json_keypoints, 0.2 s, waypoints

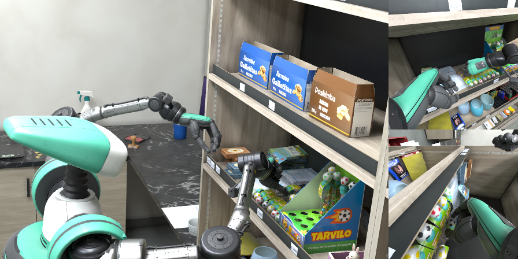R 644 38 39, 79 -6 -61, 7 100 -1, 18, tips 15 24 125, 15 70 126, 7 44 74, -10 41 66, -22 39 60. L 472 196 124, 20 -56 -81, -95 10 -30, 5, tips 15 -37 125, 21 -57 125, 4 -57 125, -13 -57 122, -28 -60 109. Base. Camera -201 -1465 745, 33 89 -30, 94 -33 5
{"right": {"points": [549.5, 45.1, 112.4, 643.2, 19.1, 39.6, 645.7, 57.0, 39.2], "thumb": [14.9, 23.8, 124.6], "index": [15.1, 69.5, 125.8], "middle": [6.6, 44.0, 74.2], "ring": [-10.1, 40.6, 65.8], "little": [-21.6, 38.8, 59.6]}, "left": {"points": [448.3, 263.3, 220.6, 460.1, 197.6, 120.1, 484.0, 195.1, 127.7], "thumb": [14.7, -36.8, 124.5], "index": [21.2, -57.1, 125.2], "middle": [4.1, -56.7, 125.1], "ring": [-12.5, -57.2, 121.8], "little": [-27.8, -59.6, 109.4]}, "base": [0.0, 0.0, 0.000]}

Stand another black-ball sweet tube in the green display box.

{"right": {"points": [550.8, 45.2, 110.6, 644.6, 19.4, 37.9, 647.1, 56.9, 37.5], "thumb": [15.1, 23.8, 124.6], "index": [15.1, 69.6, 125.7], "middle": [6.6, 44.0, 74.3], "ring": [-10.1, 40.7, 65.8], "little": [-21.4, 38.7, 59.5]}, "left": {"points": [447.9, 263.3, 220.8, 459.7, 197.6, 120.3, 483.7, 195.1, 127.9], "thumb": [14.6, -36.7, 124.1], "index": [21.2, -57.2, 125.2], "middle": [4.1, -56.9, 125.2], "ring": [-12.5, -57.1, 121.8], "little": [-27.8, -59.4, 109.4]}, "base": [-0.1, 0.0, 0.000]}
